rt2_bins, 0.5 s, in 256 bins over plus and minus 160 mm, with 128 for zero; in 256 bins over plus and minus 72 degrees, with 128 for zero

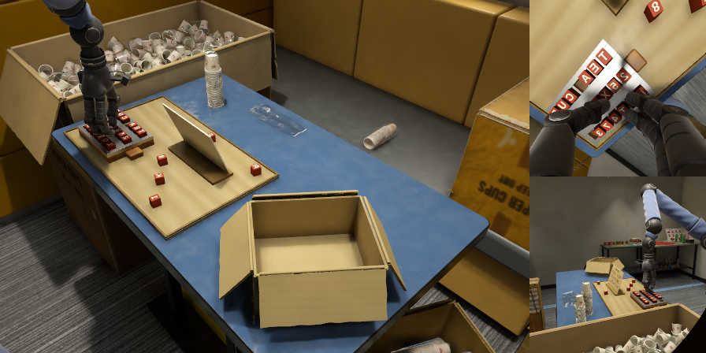R 544 -524 837, 1 3 -100, -100 0 -1, 23, tips 0 -24 177, 15 22 178, -15 22 178. Base. Camera -432 -1117 1492, 77 13 -62, 16 -99 0

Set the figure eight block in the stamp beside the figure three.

0 108 79 129 123 127 195 216 128 128 128 128 128 128 128 128 128 128 128 128
